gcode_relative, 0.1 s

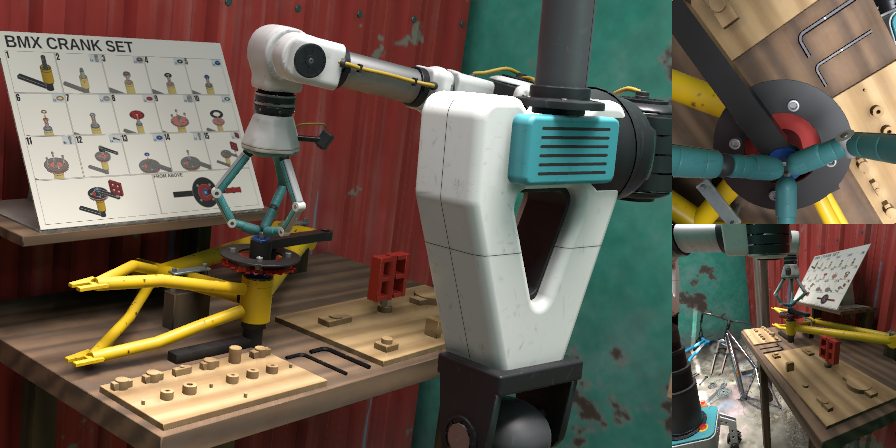R 549 -38 153, 0 0 -100, -59 81 0, 5, tips 0 -7 165, 9 4 166, -8 6 166. Base. Camera -675 800 531, 76 -61 -22, -60 -79 11

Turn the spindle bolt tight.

G91 G1 X0.0 Y0.0 Z0.0 A0.0 B-0.2 C-12.0 S0.0
